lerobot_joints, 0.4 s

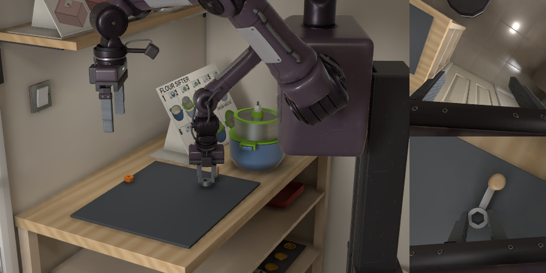R joints 59 79 -102 93 -49 -20 6, 344 -511 35, 2 -23 -97, -99 -10 0, 31. L joints 145 22 -130 96 -72 47 153, 493 144 465, 0 0 -100, 0 100 0, 110. Torso joints 908. Base. Camera 198 1490 927, 7 -93 -35, -100 -7 0
{"right_j1.pos": 59.4, "right_j2.pos": 79.4, "right_j3.pos": -102.1, "right_j4.pos": 92.7, "right_j5.pos": -49.3, "right_j6.pos": -20.3, "right_j7.pos": 5.6, "right_grip.pos": 29, "left_j1.pos": 144.6, "left_j2.pos": 22.4, "left_j3.pos": -130.3, "left_j4.pos": 95.8, "left_j5.pos": -71.7, "left_j6.pos": 47.4, "left_j7.pos": 152.9, "left_grip.pos": 100, "t1.pos": 907.6, "forward.pos": 0.0, "left.pos": 0.0, "turn_left.pos": 0.0}

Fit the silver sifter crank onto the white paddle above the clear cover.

{"right_j1.pos": 64.7, "right_j2.pos": 91.1, "right_j3.pos": -96.0, "right_j4.pos": 105.2, "right_j5.pos": -59.6, "right_j6.pos": -23.4, "right_j7.pos": 5.1, "right_grip.pos": 0, "left_j1.pos": 144.8, "left_j2.pos": 22.7, "left_j3.pos": -130.2, "left_j4.pos": 96.1, "left_j5.pos": -71.8, "left_j6.pos": 47.3, "left_j7.pos": 153.0, "left_grip.pos": 100, "t1.pos": 907.8, "forward.pos": 0.0, "left.pos": 0.0, "turn_left.pos": 0.0}
